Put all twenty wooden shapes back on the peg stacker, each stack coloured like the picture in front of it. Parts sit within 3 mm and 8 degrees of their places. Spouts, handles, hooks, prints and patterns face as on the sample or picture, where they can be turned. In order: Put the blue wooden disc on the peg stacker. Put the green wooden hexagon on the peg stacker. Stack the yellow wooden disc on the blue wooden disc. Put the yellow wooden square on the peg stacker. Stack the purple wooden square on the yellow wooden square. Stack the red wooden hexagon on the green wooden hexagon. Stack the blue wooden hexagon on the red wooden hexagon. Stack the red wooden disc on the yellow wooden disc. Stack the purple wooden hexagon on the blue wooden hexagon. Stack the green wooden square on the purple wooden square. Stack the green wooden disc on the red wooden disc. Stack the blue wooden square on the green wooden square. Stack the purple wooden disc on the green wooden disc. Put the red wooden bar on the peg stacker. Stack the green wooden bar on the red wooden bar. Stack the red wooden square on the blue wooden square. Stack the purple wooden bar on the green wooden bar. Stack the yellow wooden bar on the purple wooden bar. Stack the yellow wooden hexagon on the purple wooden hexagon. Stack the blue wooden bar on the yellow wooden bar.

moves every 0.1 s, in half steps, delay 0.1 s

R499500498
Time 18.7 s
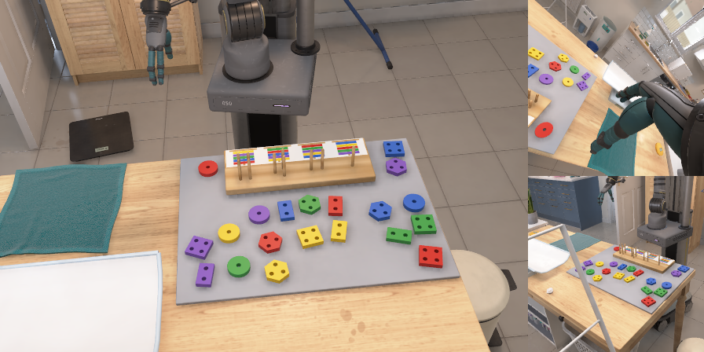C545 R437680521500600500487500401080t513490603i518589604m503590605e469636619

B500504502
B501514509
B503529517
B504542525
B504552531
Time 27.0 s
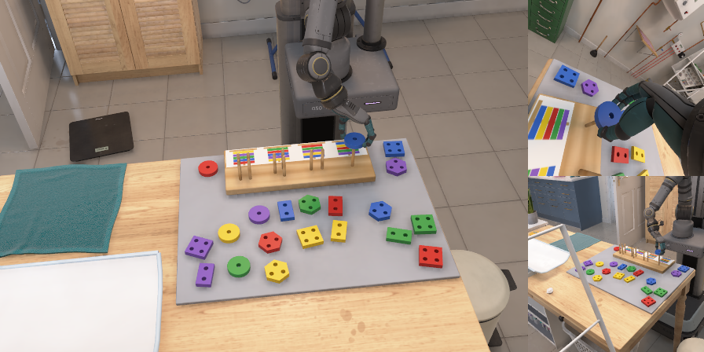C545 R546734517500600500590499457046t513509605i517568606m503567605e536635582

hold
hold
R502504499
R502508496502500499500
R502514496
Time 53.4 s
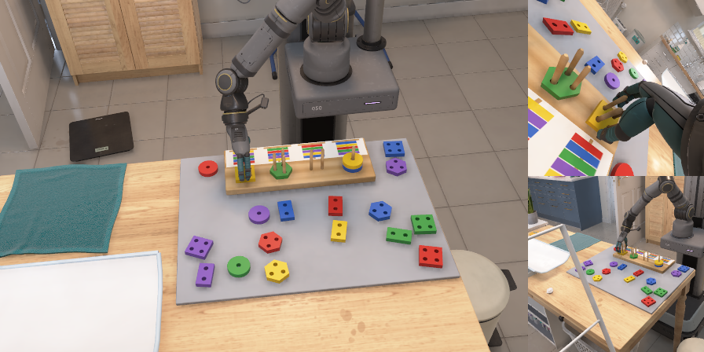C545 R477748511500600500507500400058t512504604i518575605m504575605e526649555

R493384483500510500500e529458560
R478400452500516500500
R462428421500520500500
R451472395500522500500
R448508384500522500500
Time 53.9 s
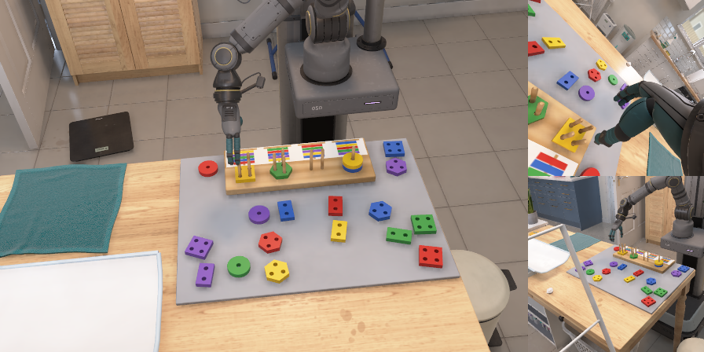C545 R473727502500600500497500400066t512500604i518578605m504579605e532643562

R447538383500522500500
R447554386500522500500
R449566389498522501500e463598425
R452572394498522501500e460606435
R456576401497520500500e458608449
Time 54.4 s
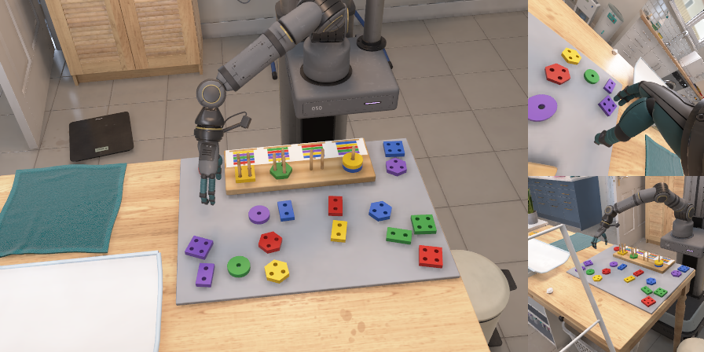C545 R461736477500600501480501402066t512500604i518578605m504579605e525661545

R458576412497520500500
R464570427497516500500
R472560441498514501500
R482548461498510501500
R488536477498508501500
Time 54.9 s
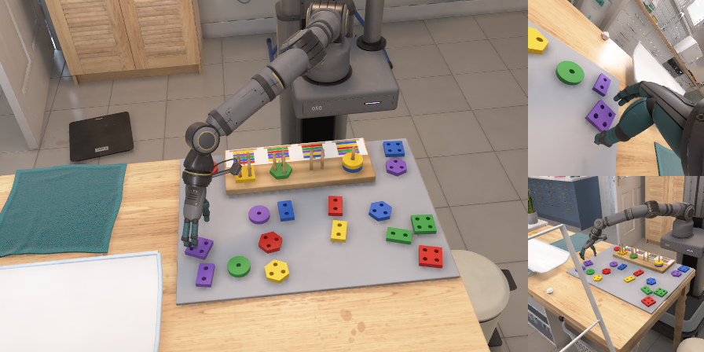C545 R453750459500600501468501405066t512500604i518578605m504579605e515683536

R495520489
hold
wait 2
R500500500
R500502500t500503500i500497500m500497500
R498512501499498498500t500509500i500491500m500491500
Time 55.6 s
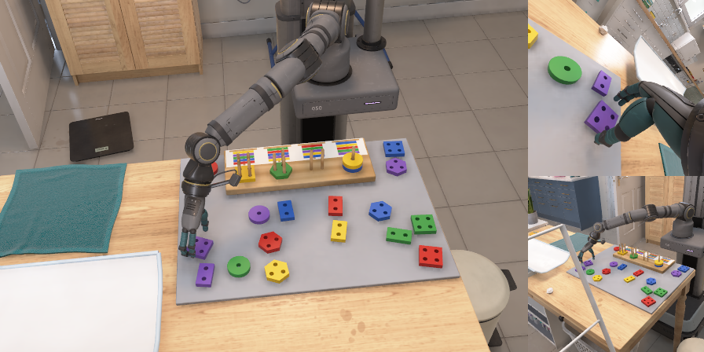C545 R452754457500600501465500406066t512500604i518578605m504579605e513689536

R500522503t500512500i500488500m500488500
R500524503t500502500i500499500m500499500
R500522500t501506500i500496500m500499500
R500514500t500503500i500499500m500496500
Ri499500500m500495500
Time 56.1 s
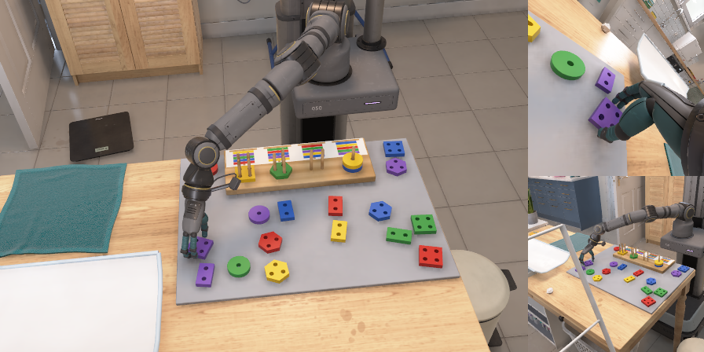C545 R452758457500600500466500406051t512508605i518571605m504572605e512691536

Rt500499500i500501500m500495500
Rt500505500i500497500m500500499
Rt500511499i500493499m500498499
R500498500t501516498i500490499m500497499
R500488500
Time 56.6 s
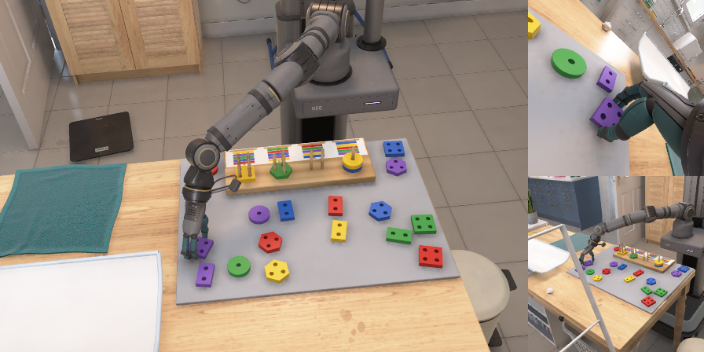C545 R452759457500600500466500406047t513510605i518569605m504569605e511691536

R501474504t501515498i500490499m500495499
R509458519498494501500t501514498
R518448539498488501500
R530442565500482500500e548408512
R538442583500480500500
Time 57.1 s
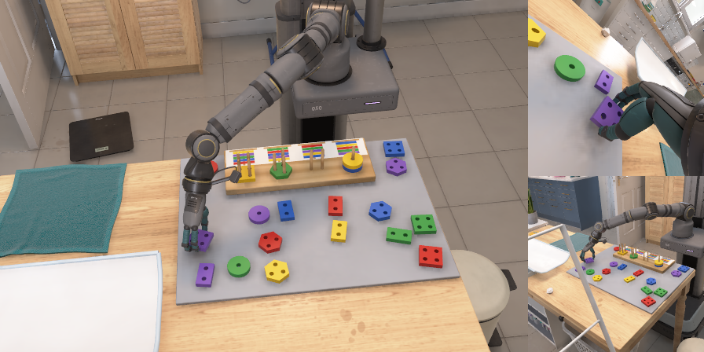C545 R453753460500600499469499405045t513511604i518568605m504569605e514684536

R545444596500478500500
R547448599502478499500
R548452601502476499500
R548454601502476499500
R547458602502478499500
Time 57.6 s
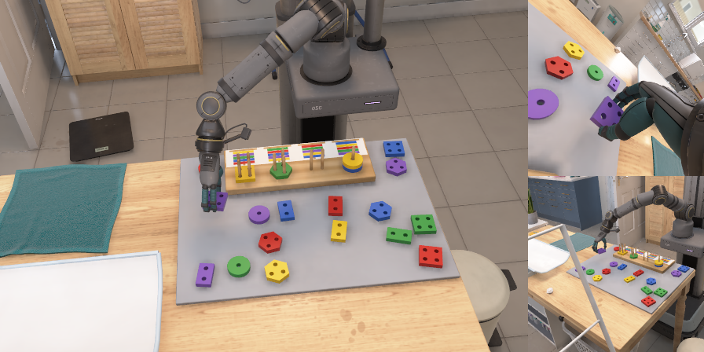C545 R462741480500600499485499401045t513511604i518568605m504569605e524662544

R547462602502478499500e525432566
R544468599502478499500e523440565
R541476594503480500500
R535488579502482499500
R527500562502486499500
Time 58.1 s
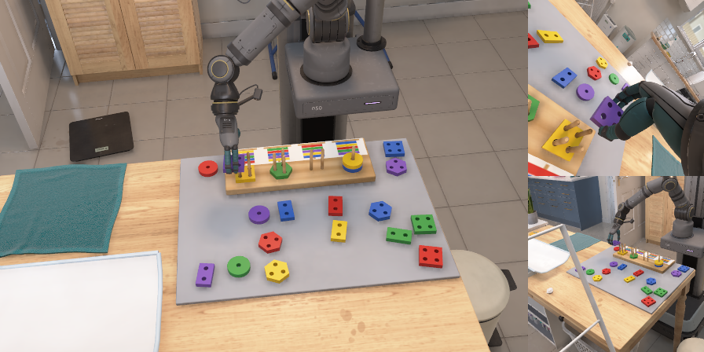C545 R473733502500600499501499400045t513511604i518568605m504569605e530646559

R517508540502490499500
R510512520
R503510508
hold
hold
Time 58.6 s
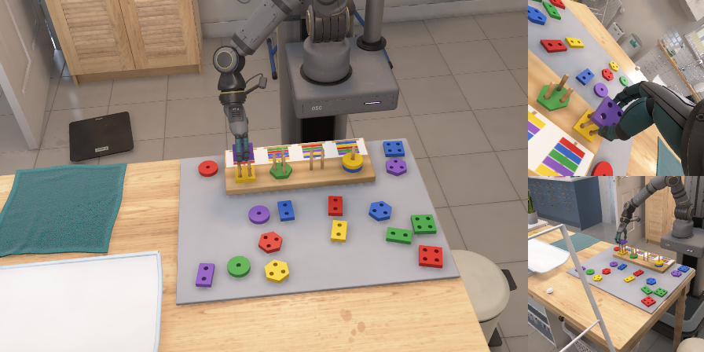C545 R477734511500600499508499400045t513511604i518568605m504569605e530642564

hold
R497502500
R498506501503500500500
R498514501
R500520500
R499526498
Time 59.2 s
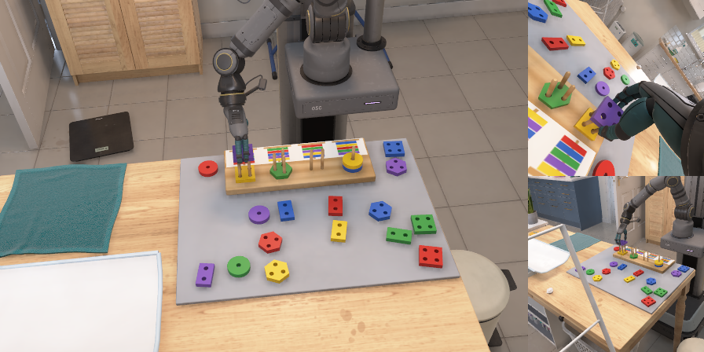C545 R477736512500600501508501400045t513511604i518568605m504569605e529643563

R499532498
R500542500
R500548500
R500548500
R500544500
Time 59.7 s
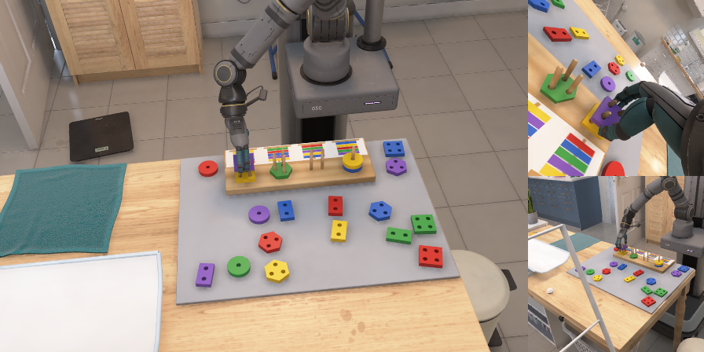C545 R477745511500600501508501400045t513511604i518568605m504569605e527646559

R500532500
R500522500
hold
hold
hold
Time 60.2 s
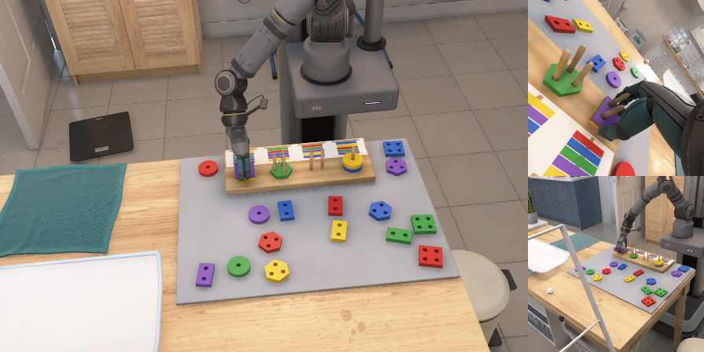C545 R477750512500600501508501400046t513510605i518569605m504569605e525650555

Rt501507500i499495500m500498500
R499498498t501500500i500499500m500499500
Rt500499500i500501500m500501500
Rt500499500i500502500m500502500
R500490500t500498500i500502500m500503500
R500478500t500498500i500503500m500503500
R500454500t500491500i500508500m500508500e515480521
R502432499
R505408489499496498500
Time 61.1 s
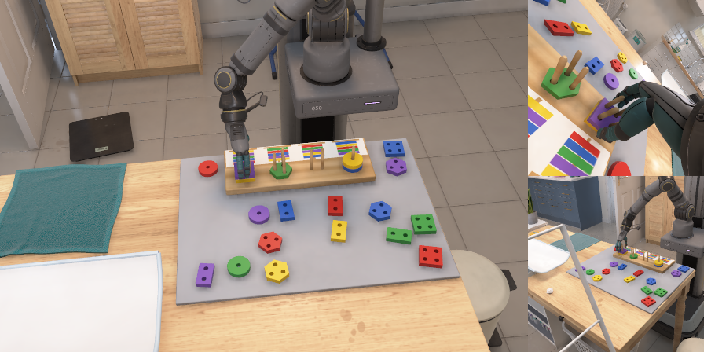C545 R477747512500600501508501400054t513506605i518573605m503574605e527648557

R508400474499494498500
R516420444500492500500
R526452417500492500500
R534488397500490500500e517530455
R536514390500490500500
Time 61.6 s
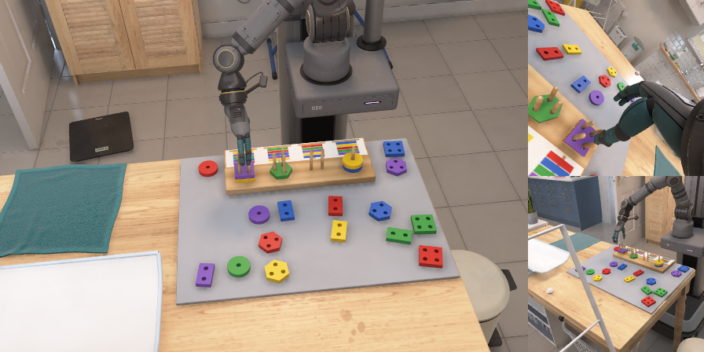C545 R479729503500600500513500401066t513500605i518578605m503579605e531643563

R536534390500490500500
R534546394500490500500
R532556398497490500500
R532562400497490500500
R529566407497492500500
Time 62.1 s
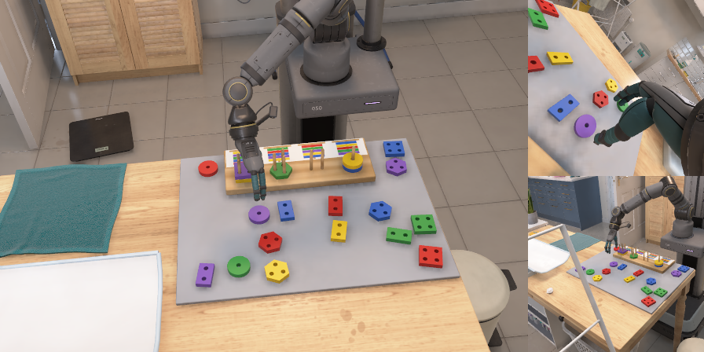C545 R487736479500600501520501402066t513500605i518578605m503579605e532654549

R525566418498492501500e492574449
R519562434498494501500
R516556451497494500500
R509544469499496498500
R504532482
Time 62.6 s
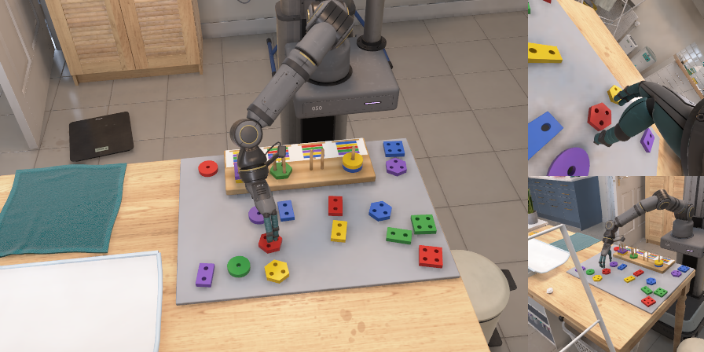C545 R492750462500600501526501404066t513500605i518579605m503579605e530669539

R500518493
R499508498498500501500
hold
hold
hold
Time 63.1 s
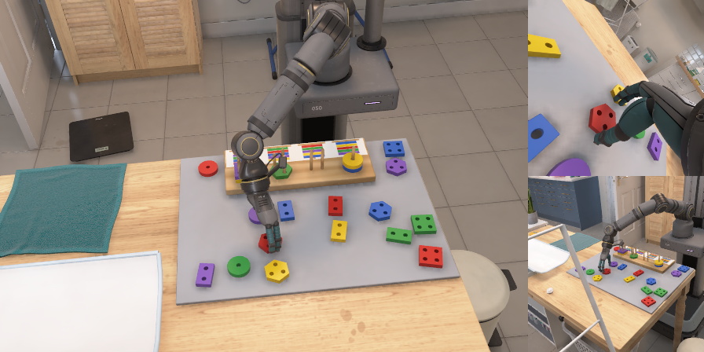C545 R493754460500600500528500404066t513500605i518579605m503579605e529673537

R498510501t500505500i500494500m500494500
R498522501t500511500i500488500m500488500
R498526501t500512500i500488500m500488500
R500522500t500510500i500495500m500495500
R500514500t500503500i500496500m500496500
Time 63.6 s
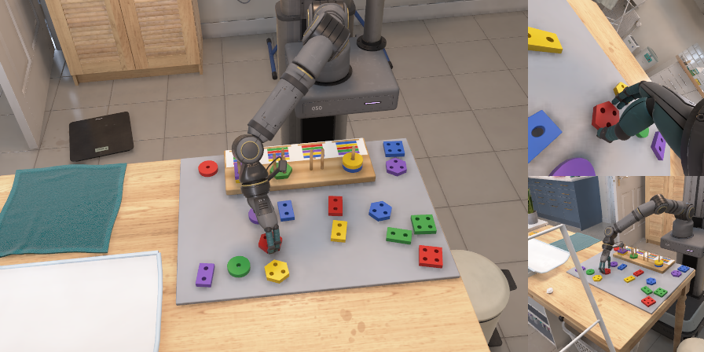C545 R493757460500600500527500404046t513509605i518568605m503568605e528674537

Ri500498500m500499500
R500504500t500507500i500493500m500497500
Rt500509499
Rt500511499i499493499m500497500
R500498500t501512499i499492499m500496500
R500488500500498500500t501513499i499491499m500495499
R500474503500496500500t501514498i500490499m500494499
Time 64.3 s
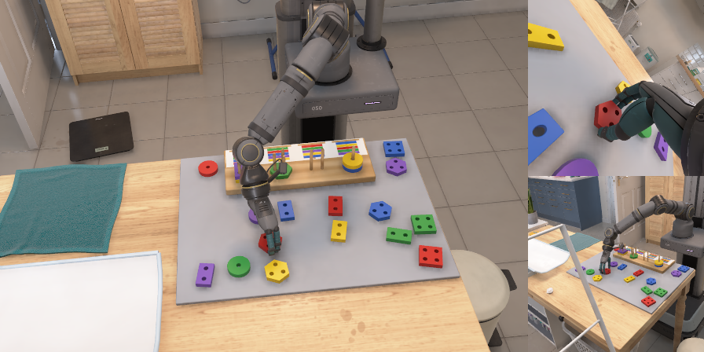C545 R493759460500600500528500404046t513509605i518567605m503568605e528675536

R501458519500488500500
R505450541500478500500
R508444566500468500500e507446527
R510444582500460500500
R513446592502456499500
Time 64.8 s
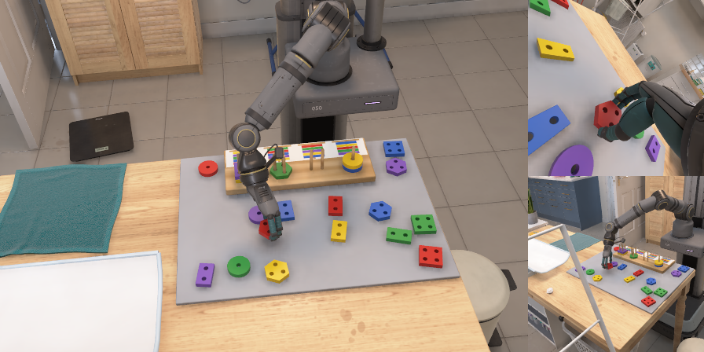C545 R494750466500600500539500408045t513509604i518567605m503568605e528668540

R512448595502456499500
R513452599502456499500
R511454601502456499500
R512458602503456500500
R512462602503456500500e506458543
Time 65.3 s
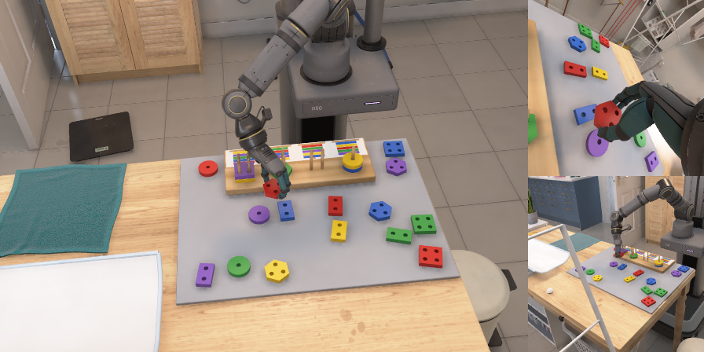C545 R497739487500600499567500425045t513509604i518567605m503568605e529655549

R513470599502456499500
R511478593502460499500
R509490577502466499500
R507500561503474500500
R504508539503482500500
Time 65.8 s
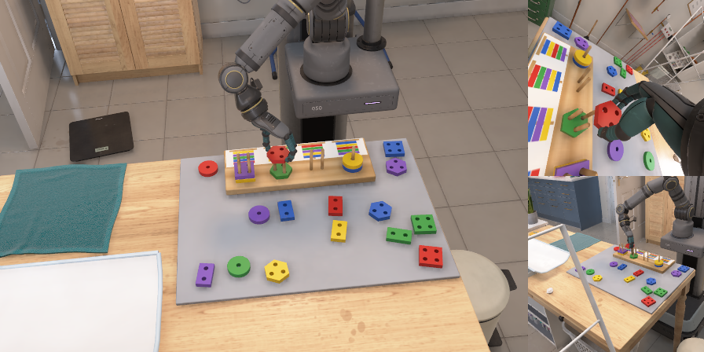C545 R499733508500600499586500449045t513509604i518567605m503568605e529646558

R501512522500488500500
R500510507
hold
hold
hold
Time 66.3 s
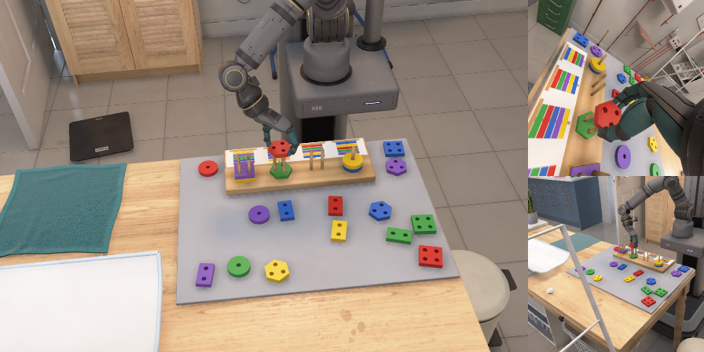C545 R500735513500600500591500458045t513509604i518567605m503568605e529646559

R500502500
R500504500
R500510500
R500518500
R500526500
R500532500
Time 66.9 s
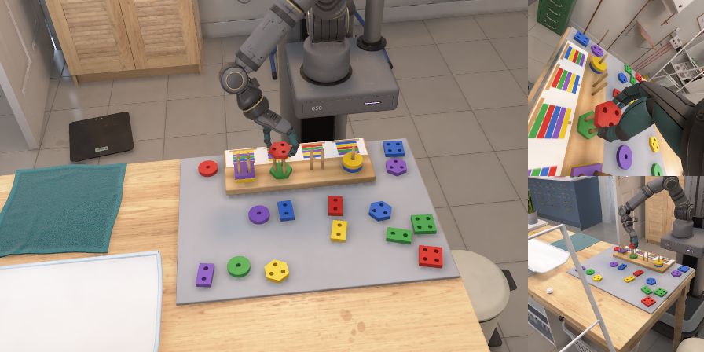C545 R500736513500600500591500458045t513509604i518567605m503568605e529646558

R500540500
R500548500
R499550498e497524472
R499544498t502515499e498524474
R499532498
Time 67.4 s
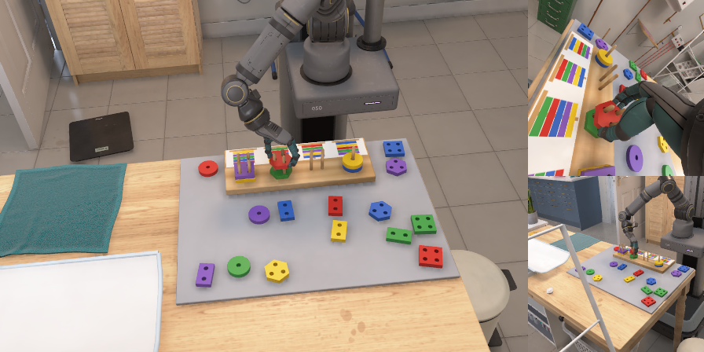C545 R500746513500600500591500458045t513509604i518567605m503568605e527650554

R500520500
R500510500
hold
hold
Rt500511499i500493499m500496499
R500498500t500504500i500498500m500499500
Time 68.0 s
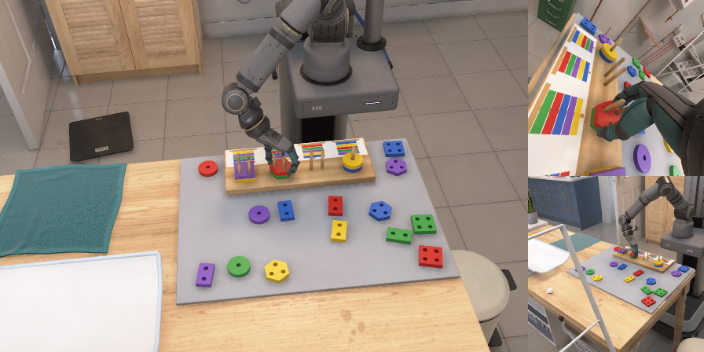C545 R500750513500600500591500458047t514508605i518568605m503568605e527653551

Rt500499500i500501500m500501500
Rt500499500i500501500m500501500
R500490500t500498500i500502500m500502500
R500478500t500498500i500502500m500503500
R500454500t500495500i500507500m500506500
R502430499t500493500i500509500m500509500
R508406494500498500500t499494500
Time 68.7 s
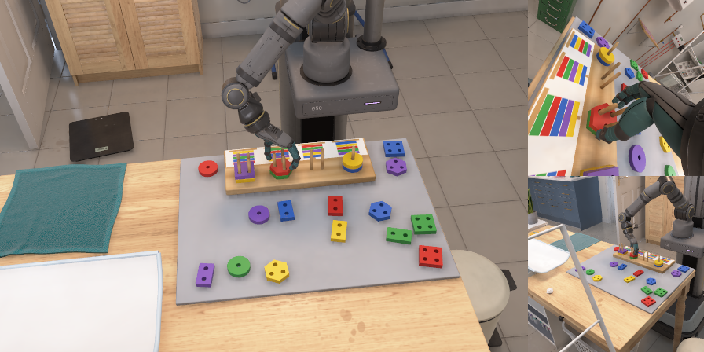C545 R500745513500600500591500457056t514504605i518573606m503573605e527651553

R521396488
R547412473500496500500
R575438460502494499500e533478533
R597474450502494499500
R605502444500494500500
